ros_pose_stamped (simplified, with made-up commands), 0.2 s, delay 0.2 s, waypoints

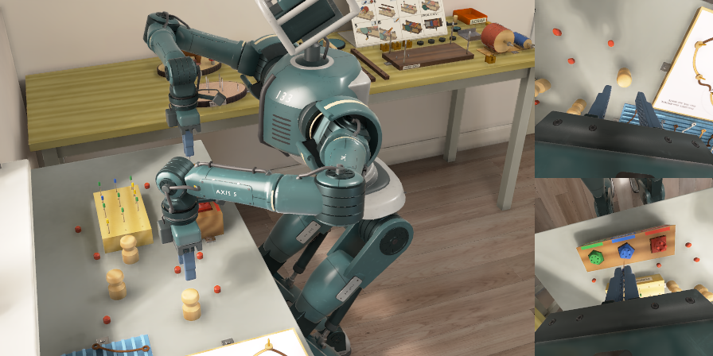R 329 -61 175, 0 0 -100, 0 100 0, 4. L 426 322 132, 0 -1 -100, -2 100 -1, 44. Base. Camera 588 1346 970, -26 -81 -53, -95 33 -2
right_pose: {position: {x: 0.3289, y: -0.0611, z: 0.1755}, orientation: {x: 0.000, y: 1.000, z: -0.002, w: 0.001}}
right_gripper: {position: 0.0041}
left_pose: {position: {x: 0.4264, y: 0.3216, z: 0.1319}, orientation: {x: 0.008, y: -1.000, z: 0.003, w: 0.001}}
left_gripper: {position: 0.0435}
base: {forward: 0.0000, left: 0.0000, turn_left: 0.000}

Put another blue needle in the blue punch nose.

right_pose: {position: {x: 0.3226, y: -0.0642, z: 0.1505}, orientation: {x: -0.003, y: 1.000, z: 0.002, w: 0.000}}
right_gripper: {position: 0.0005}
left_pose: {position: {x: 0.4268, y: 0.3216, z: 0.1314}, orientation: {x: 0.006, y: -1.000, z: 0.002, w: 0.000}}
base: {forward: 0.0003, left: -0.0002, turn_left: 0.000}
